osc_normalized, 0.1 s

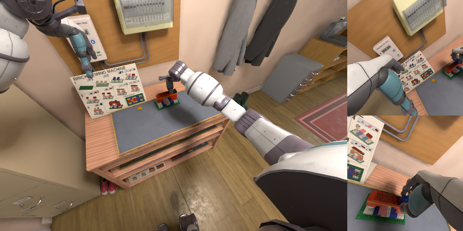R 827 -240 910, 3 3 -100, 98 -18 2, 21, tips 22 38 152, 35 80 154, 9 79 153. L 685 130 1248, 0 0 -100, -100 0 0, 119, tips 22 14 152, 30 -130 154, 6 -130 154. Camera 145 -24 1498, 59 -21 -78, -33 -94 0

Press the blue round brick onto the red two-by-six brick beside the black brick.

[-0.001, 0.001, 0.053, 0.000, 0.000, 0.000, 0.90, -0.006, -0.050, 0.026, 0.005, 0.026, 0.015, 0.001, 0.019, 0.009, 0.000, 0.000, 0.000, 0.000, 0.000, 0.000, -1.00, 0.000, 0.000, 0.000, 0.000, 0.000, 0.000, 0.000, 0.000, 0.000]
